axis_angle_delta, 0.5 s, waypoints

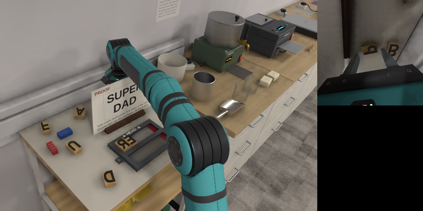R 902 -284 56, 3 -5 -100, 89 46 0, 63. Camera 149 295 759, 53 -59 -61, -68 -73 11

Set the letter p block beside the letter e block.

position: 0.0 0.0 -3.0; rotation: -0.76 -0.59 0.26 0.5
